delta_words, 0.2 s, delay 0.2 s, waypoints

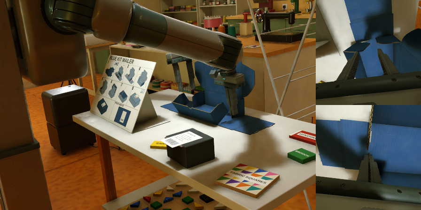R 268 482 1397, 11 99 7, -54 0 84, 3. L 92 403 1558, 11 98 -16, 84 0 54, 56. Base. Camera 516, -3 29 96, 100 10 0

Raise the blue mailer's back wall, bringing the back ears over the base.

R down 5 near 1 tipaway 0 open 1 L left 13 down 3 away 6 tipaway 4 tipleft 3 B500501500
